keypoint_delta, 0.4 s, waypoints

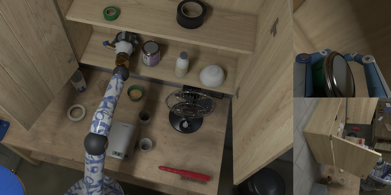R -118 1085 923, 3 7 100, 87 -49 1, 37, tips 0 -38 144, 12 6 140, -21 19 142. Camera 1616, -1 89 46, 100 1 0

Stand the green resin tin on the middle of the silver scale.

R500500499514491500487506500t500528490i481490487m526474485
